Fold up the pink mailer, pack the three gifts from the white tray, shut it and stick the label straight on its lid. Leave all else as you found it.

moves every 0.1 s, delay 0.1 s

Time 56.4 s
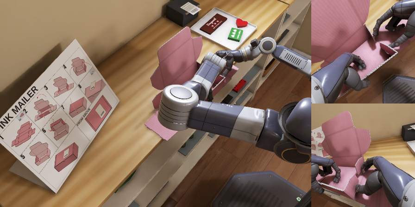C552 R558750487443557440424493565054t515512624i523581625m506582625r490540566l479539560e672742462 L543752452531593480562464430038t514483624i523430624m506430624r490459564l479461559e510669377

R504499503
hold
hold
hold
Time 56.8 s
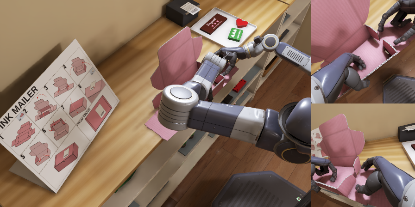C552 R559750489443557440424493565054t515512624i523581625m506582625r490540566l479539560e673742462 L544752452531593480562464430038t514483624i523430624m506430624r490459564l479461559e510669377

hold
Re492505493
Re483510483
Re478512479
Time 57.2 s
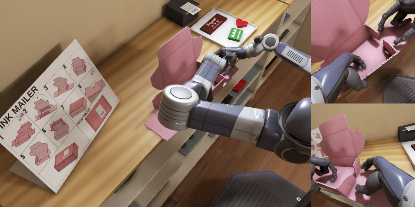C552 R559750489443557440424493565054t515512624i523581625m506582625r490540566l479539560e669744458 L544752452531593480562464430038t514483624i523430624m506430624r490459564l479461559e510669377

Re478510480
Re480508483
R500500500e482505486
Re484504489
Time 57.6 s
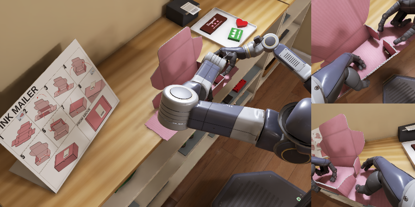C552 R559750489443557440424493565054t515512624i523581625m506582625r490540566l479539560e660748450 L544752452531593480562464430038t514483624i523430624m506430624r490459564l479461559e510669377

Re487503491
R500500499e489502492
Re490502494
R500500500e492501497
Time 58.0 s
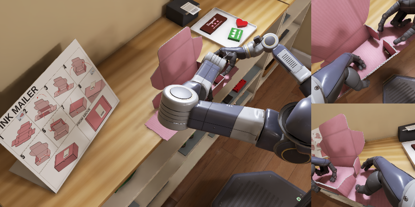C552 R559750489443557440424493565054t515512624i523581625m506582625r490540566l479539560e655749446 L543752453531593480562464430038t514483624i523430624m506431624r490459564l479461559e510669377

R495500506500494500500e496497522
R487499515500486500500e499490552
R483498521500482500500
R482498522500482500500
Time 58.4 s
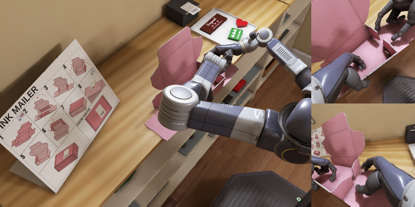C552 R555750494455557431414493551054t515512624i523581625m506582625r490540566l479539560e653745464 L543752453531593480562464430038t514483624i523430624m506431624r490459564l479461559e510669377

R482498519500482500500
R480497515501483500500
R479494503501486500500
R480493489500490500500
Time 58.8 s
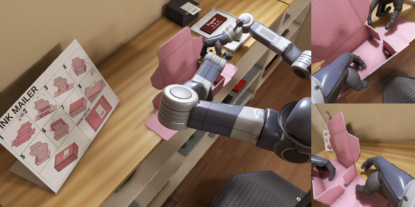C552 R547749499474557422404493527054t515512624i523581625m506582625r490540566l479539560e644734484 L543752453531593480562464430037t514483624i523430624m506431624r490459564l479461559e510669377

R488495482500493500500
R496496482500496500500
R504498485
R509499488
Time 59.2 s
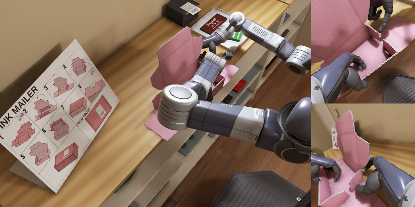C552 R544747492480557421402493520055t515512624i523582625m506582625r490540566l479539560e642734484 L543752453531593480562464430038t514483624i523430624m506431624r490459564l479461559e510669377

R510500491
R509500493
R508500498501501500500
R507501504502503501500
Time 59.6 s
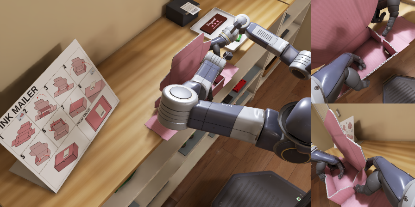C552 R548747490479558421402493521055t515512624i524584625m506582625r490540566l479539560e645737481 L543752453531593480562464430038t514483624i523430624m506431624r490459564l479461559e510669377

R511502512503507501500e512504495
R517502518505510502500i500497500
R521502513508512503500i500499500
R522500503511512504500
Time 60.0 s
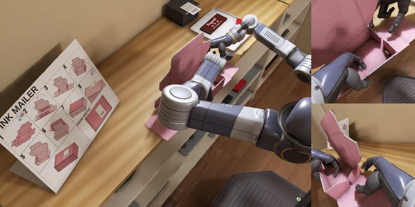C552 R555748496467563430407488534054t515512624i523581625m506582625r490540566l479539560e652741475 L543752453531593480562464430038t514483624i523430624m506431624r490459564l479461559e510669377

R523497495513511504500
R523496491514510504500
R522497490514510505500
R522497490514510505500
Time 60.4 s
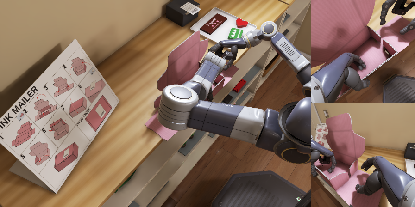C552 R564747494451572451415473545055t515512624i523581625m506582625r490540566l479539560e655748453 L544752453531593480562464430038t514483624i523430624m506431624r490459564l479461559e510669377

R521498490514510504500
R520499490514509504500
R519500490515509504500
R518501490515509505500
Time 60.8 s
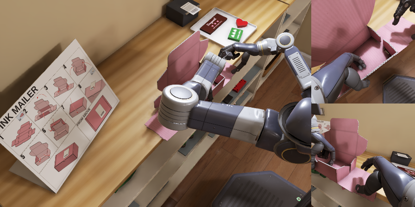C552 R573747491441577476425457550055t515512624i523581625m506582625r490540566l479539560e647749425 L544752452531593480562464430038t514483624i523430624m506431624r490459564l479461559e510669377

R517503489514508505500e471482443
R516505489515508505500
R515505489515508505500
R515505488515507505500
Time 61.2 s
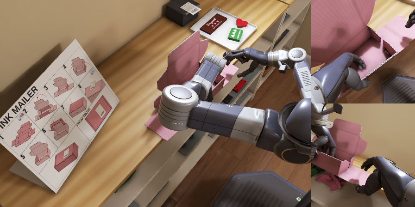C552 R579748487433574502435440547055t515512624i523581625m506582625r490540566l479539560e635739402 L544752452531593480561464430038t514483624i523430624m506430624r490459564l479461559e510669377

R515506489515507505500
R515507489515508505500
R514508490515508505500
R514510490515508505500e486480484
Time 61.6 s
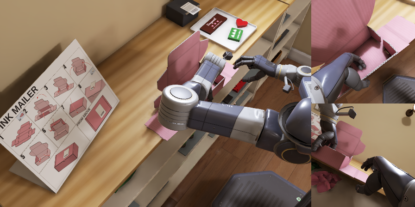C552 R586751483429565526446426539055t515512624i523581625m506582625r490540566l479539560e630727388 L544752452531593480561464430038t514483624i523430624m506430624r490459564l479461559e510669377

R512519492514507504500e486486492
R510529494512507504500
R506536496508505503500
R501537499505503502500
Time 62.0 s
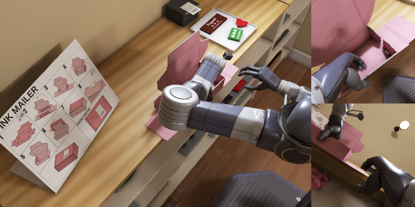C552 R590762481429555544455416531055t515512624i523581625m506582625r490540566l479539560e625724387 L544752452531593480561464430038t514483624i523430624m506430624r490459564l479461559e510669377

R493526505
R486513513501501500500
R482503516
R481499516
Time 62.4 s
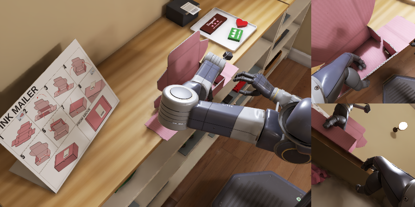C552 R585769486429553547456415529054t515512624i523581625m506582625r490540566l479539560e625728392 L544752452531593480562464430038t514483624i523430624m506430624r490459564l479461559e510669377

R488498511
R495499504
hold
hold
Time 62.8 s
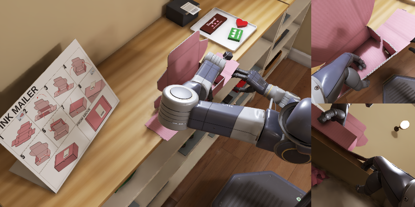C552 R582769489429553547456415529054t515512624i523581625m506581625r490540566l479539560e625730394 L544752452531593480562465430038t514483624i523430624m506430624r490459564l479461559e510669377

R500491501
R500482502500499499500m500501501
R498479503500497499500
R496479504499495500500e503503501
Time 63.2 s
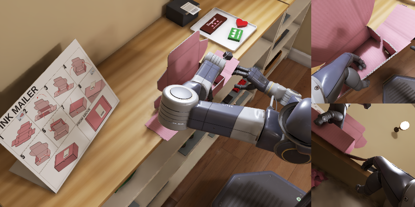C552 R581763489429553546455415528054t515512624i523581625m506582626r490540566l479539560e626729392 L544752452531593480562464430038t514483624i523430624m506430624r490459564l479461559e510669377

R495480503499492500500
R495481502500490500500t500505500i500496500m500495499
R495483501500489499500t500511500i500490500m500488499
R495485500499489498500t501510500i500496500m500495499r500500499l500500499
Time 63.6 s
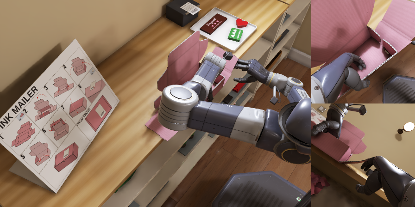C552 R579755490423554535451416522044t515517624i523576625m506576625r490540566l479539560e631734396 L544752452531593480562465430038t515483624i523430624m506430624r490459564l479461559e510669377

R495486499499488498500t502522496i499490498m500491497r500500497l500500498
R495487500499488498500t503533489i499484496m500485495l501500497
R494488500500486498500t503532488i499483496m499483495r500500497
R492488500500484498500t502518493i499489497m499488497r500500497l501501497
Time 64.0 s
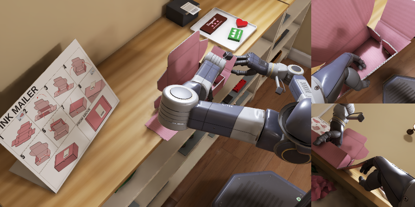C552 R576749489420556519445417513000t517549615i522559622m506560621r490540563l479539557e637740404 L544752452531593480562465430038t515483624i523430624m506430624r490459564l479461559e510669377

R491488500499483498500t498474509i502514504m500510505r500500502l500500503
R491488499499483498500i502516504r500501504l500500503
R492490499500484497500i502516504m501511504
R492492499501485497500i501509501r500500501l500500501
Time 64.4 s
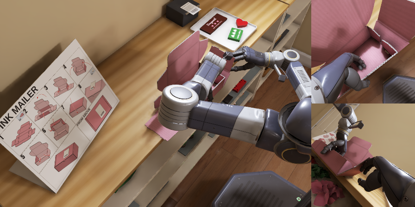C552 R572745489420560498440420499030t516526624i524573626m506569625r490541566l479539559e646748421 L544752452531593480562464430038t515483624i523430624m506431624r490459564l479461559e510669377

R491494499501485497500
R491494499500485497500i500503500
R492493499500486497500i500501500
R491493499501486498500i500499500
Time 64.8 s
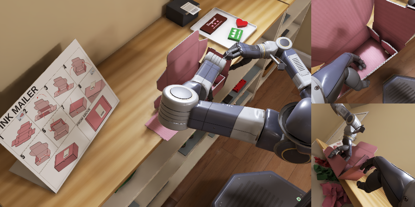C552 R568742488425563481438423484035t515523624i524575626m506570625r490540566l479539559e652750438 L544752452531593480562464430038t515483624i523430624m506431624r490459564l479461559e510669377

R491494497502485500500
R491494496503485501500i500499500
R491494495504485502500i500499500e505493536
R491495495504486502500e503492535
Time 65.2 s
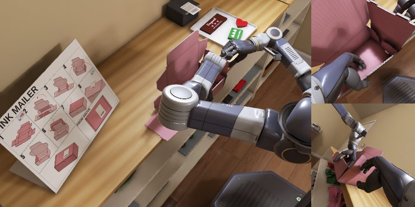C552 R564740486431564467445423467033t515523624i524572626m506570625r490540566l479539559e655748455 L544752452531593480562464430038t515483624i523430624m506431624r490459564l479461559e510669377

R491495495503486502500i500499500
R490495493503486502500i500500499
R489496491502488501500
R488498489501489499500
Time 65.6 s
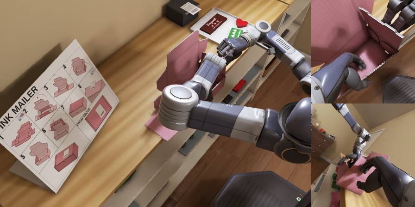C552 R560738483438564456454424454031t515523625i523567624m506570625r490540566l479539559e653744468 L544752453531593480562464430038t515483624i523430624m506431624r490459564l479461559e510669377

R488500488502492497500
R488502487505495495500t500503500i501502502m500497500
R491503489509499492500t500509498i500502501m500496499
R495503493512501489500t501522494i499494499m500489496r500500498l500501498
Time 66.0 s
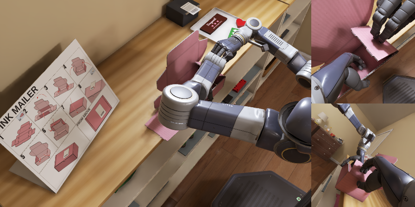C552 R556738479447572456453431444025t515526624i523566624m506568625r490540566l479539559e650741474 L544752453531593480562464430038t514483624i523430624m506431624r490459564l479461559e510669377

R497504495513502487500t503530489i498488497m499485494r500500497l501500497
R496503495513502487500t502520493i499490498m499492497l501500497e500491515
R496503494513502488500t501512497i500495499m500499501r500500497l501500497
R496504493512502489500t501505499i501500500m501505503r500500497
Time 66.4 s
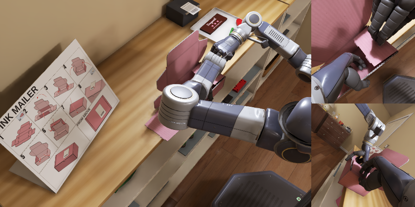C552 R556740479461588473440453435008t515536622i522562624m506556621r491540562l479539556e650738480 L544752453531593480562464430038t514483624i523430624m506431624r490459564l479461559e510669377

R496506493511501489500t500498501i501502501m501507503
R496508493511501489500r499501499l500501499
R496510493510501489500
R496511495511501489500i500501500r500501499
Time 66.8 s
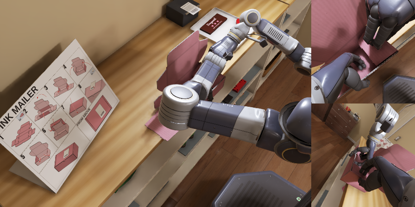C552 R555742477475596488433474430017t514531623i523563625m506562623r490541560l479540554e648734485 L544752452531593480562464430038t514483624i523430624m506431624r490459564l479461559e510669377

R497513496511502488500t501502500i500501500l500501499
R497513496510502489500t501501500i500502500m500501501r500501499
R497514496510501490500t501503499m500499500l500500501
R498514497508501492500t501506499l500499500
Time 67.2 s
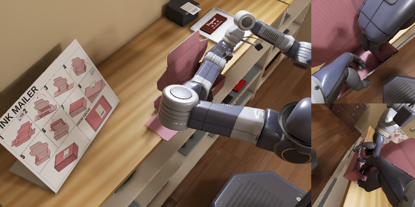C552 R555747477491600504430497429023t514527624i523565625m507565624r490541559l479541554e643730490 L544752452531593480562464430038t514483624i523430624m506431624r490459564l479461559e510669377

R499510498505501495500t502510498i500498500m499496500
Rt502511497i500496499m499496499l500500499
R501502500499500501500t502512497m500496499l501500500
R501500501497500502500t502513497i499496499m500496499r500500501l501500501
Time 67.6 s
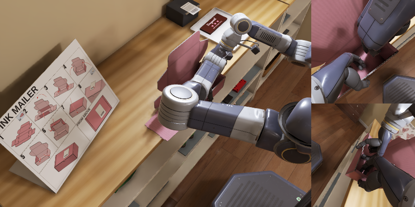C552 R555749477495600508429502429019t514530624i524563624m506563624r490542559l478540553e642729490 L544752452531593480562464430038t514483624i523430624m506431624r490459564l479461559e510669377

R501499501497500503500t502513497m500495499
R501499501497500503500t502514496i499496499m500494497l500500501e506502499
R501499502497500503500t502515496i500495499m500492497
R501499502497500503500t502516496i500494499
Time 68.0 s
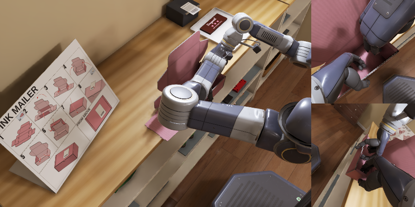C552 R555748478491600504430497429016t515532624i523563624m507563624r490542560l479540555e644730490 L544752452531593480562464430038t514483624i523430624m506431624r490459564l479461559e510669377

Rt502516495m499491497
Rt501517495i499492498m499489496
Rt502518494i498491497m499488495r500500499l500500499
Rt502520493i498490497m499487495
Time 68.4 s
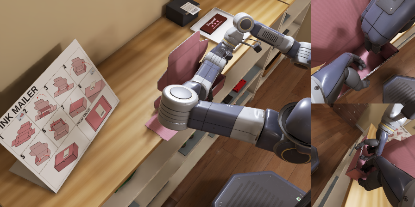C552 R555748478490599502430494429015t515532624i524562625m507563625r490542560l478540554e645731489 L544752452531593480562464430038t514483624i523430624m506431624r490459564l479461559e510669377

hold
Rt502522492i499490497m499486494
R500499500t501517494i499492497m499490495
R500498499499500501500t500506498i500497499m500497498
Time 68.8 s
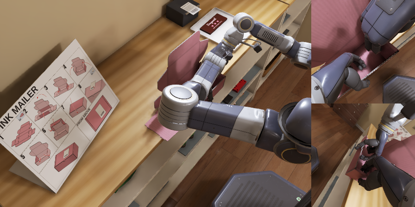C552 R555748478490599502430494429015t515532624i523562625m506562625r490542559l478540554e645731489 L544752452531593480562464430038t514483624i523430624m506431624r490459564l479461559e510669377

R499496498t500499500i500501500m500501500
R499495498498500502500t500499500i500502500m500502500
R499495497
R499495497499500502500
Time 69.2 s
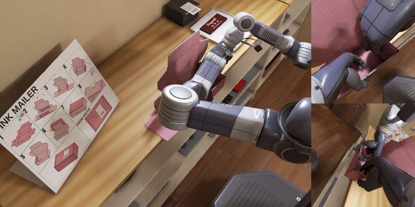C552 R555747477488599500430491429023t514528625i524565625m506565625r490542559l478540554e645731489 L544752452531593480562464430038t514483624i523430624m506431624r490459564l479461559e510669377

R499496496499500501500
R499501497501500498500t501505499
R500505498505500495500t501507499i499499500
R500508498506501493500t501507498
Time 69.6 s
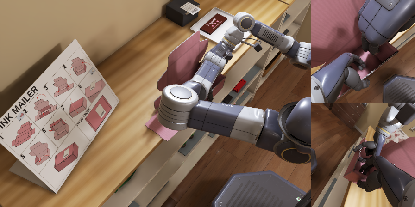C552 R555747477490599502430495429023t514527625i523565625m506565625r490542559l478540554e644730489 L544752452531593480562464430038t514483624i523430624m506431624r490459564l479461559e510669377

R500509498506501494500t501507498i499499500
R500507498504500496500t502507498m500499500
R500503499t502508498i500498499m500498499r500499507l501499506
R500501500499500500500t503520494i500491497m500492497r500499504l501499504
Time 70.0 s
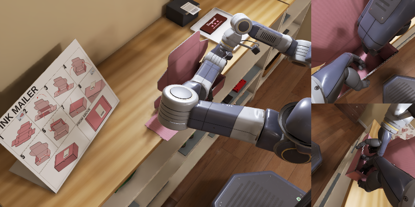C552 R555749477496600508429503430021t514528624i523564625m506565625r490541561l479540555e642729491 L544752452531593480562464430038t514483624i523430624m506431624r490459564l479461559e510669377

R501500501498500502500t504532488i499485495m499486494r499500500l501500500
R501500501497500503500t505535485i498485495m499485494r500500497
R501499501497499503500i498486495m499485494r500500497
R501499501497499503500t505534485i498486495r500500497l500500498
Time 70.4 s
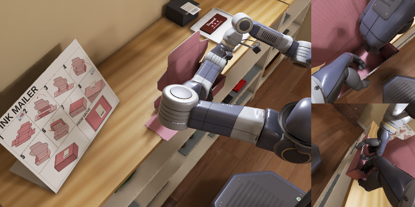C552 R556749478492600505429498429011t515533623i522559624m506560623r490541561l479540555e644730489 L544752452531593480562464430038t514483624i523430624m506431624r490459564l479461559e510669377

R500498501498500503500t504532485l500500498
R499497499498500502500t504530486i499489496m500488495r500501497l500501498
Rt503530485i499488495l500501498
Rm499487494r500501498
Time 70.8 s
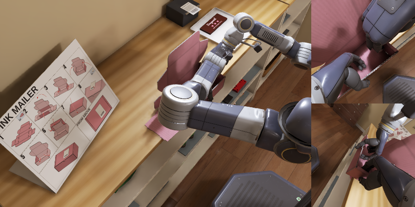C552 R556749478490599502430494429004t515537623i523555623m507556623r490541558l478541552e645731489 L543752452531593480562464430037t514483624i523431624m506431624r490459564l479461559e510669377

Ri498488495l500501498
hold
Rt503531484r499501499l500501499
R499499498501500500500
R498503498504500496500
R497507498507500493500
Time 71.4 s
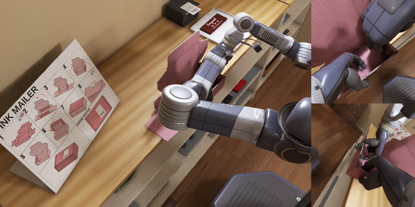C552 R556749478491600503430496429003t515537623i523555623m506556623r490542556l478542551e644730489 L543752452531593480562464430038t514483624i523430624m506431624r490459564l479461559e510669377

R498512498506501494500
R498515499
R499515499
hold
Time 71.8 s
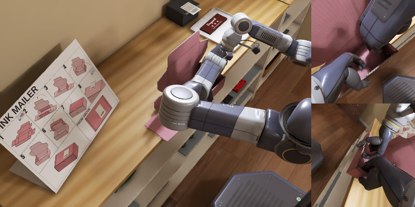C552 R556750478496599510429504430003t515536623i523554623m506555622r489542556l478542551e643729490 L544752452531593480562464430038t514482624i523430624m506430624r490459564l479461559e510669377

hold
R499515500t505529487i498491497m499490496
R499516500t503523491i498495498m500494498r500501499
R499517500t503518494i499497499m500496499
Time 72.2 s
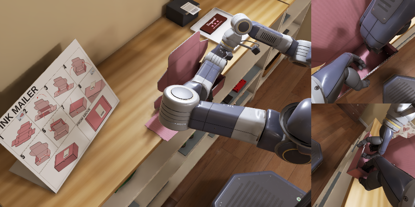C552 R555750478496599510429504430003t514536623i523554623m505555622r489543556l478542551e643729490 L544752452531593480562464430038t514482624i523430624m506430624r490459564l479461559e510669377

R499517500t502515496i500498500m500498500
Rt502513496i500500501m500499500r500500501
Rt502510497
R501511500t501504499i500500499m500499500r500500501
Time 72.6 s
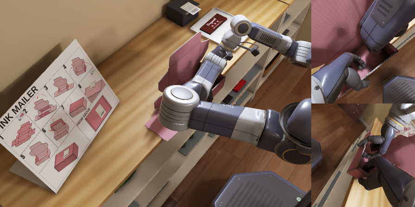C552 R555751478496599511429505430006t514534624i523554624m506555622r490543554l478542550e643730490 L544752452531593480562464430038t514482624i523430624m506430624r490459564l479461559e510669377

R501508500498500498500t500500499i500500499m500501500
R501505500t500499500i500502500m500502500e501498502
R501502501t500498500i500504500m500504500r500500501
R501499501t500497500i500505500m500505500
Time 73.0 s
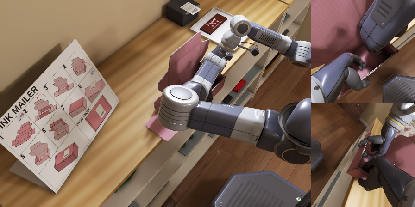C552 R555751478496599510430505429010t514531624i523555623m506556622r490543553l478542550e643729491 L543752452531593480562464430037t514483624i523431624m506431624r490459564l479461559e510669377

R501494501t501488500i501514502m500514502r500498506l501498504
R502483500i501514502m500514502r500498505l500499503
R503473498i501511502m500511502r500498507l501498505
R503468498i500506500r500499503
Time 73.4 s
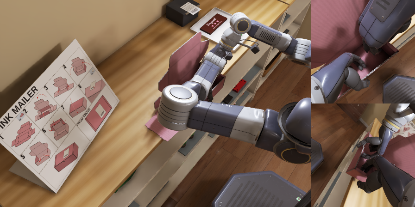C552 R555746478497599510429505429034t515521624i524570625m506571624r490541559l478540554e641726493 L543752452531593480562464430037t514483624i523431624m506431624r490459564l479461559e510669377

R503469498i500503500r500500502l500500502
R502481499m500501500r500500502l500500502
hold
Rr500500502
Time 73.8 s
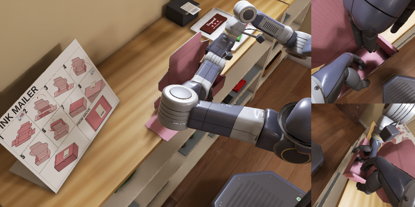C552 R556736478497599510429505429040t515519624i524574625m506574625r490541563l478539557e639723496 L543752452531593480562464430037t514483624i523431624m506431624r490459564l479461559e510669377

Rr500500502l501500502
Rr500500502
Rr500500502
R500501500
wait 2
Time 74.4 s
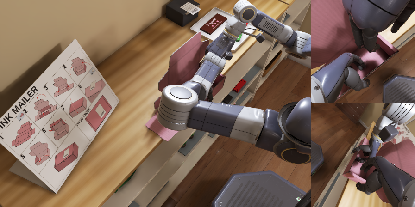C552 R556736478497600509429505429040t515519624i524574625m506574625r490541566l479539560e639723496 L543752452531593480562464430037t514483624i523431624m506431624r490459564l479461559e510669377

hold
R504499505494505499500
R507499510489511497500
R509499511487513496500
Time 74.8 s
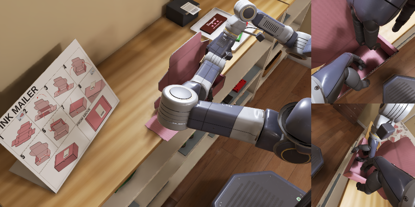C552 R558736480500600501424501435040t515519624i524574625m506574625r490541566l479539560e641724495 L543752452531593480562464430037t514483624i523431624m506431624r490459564l479461559e510669377

R509498511487513496500
R509498511487513496500
R508499510487512496500e510503498
R508499510487512496500
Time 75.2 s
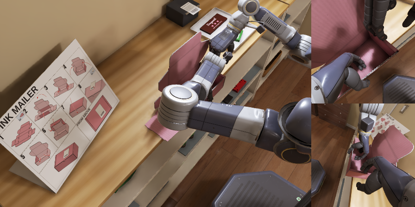C552 R562735484504598481413494452040t515519624i524574625m506574625r490541566l479539560e645726493 L543752452531593480562464430037t514483624i523430624m506431624r490459564l479461559e510669377

R508498510487513497500
R509498510487513497500
R509498510487512496500
R508498510487512496500
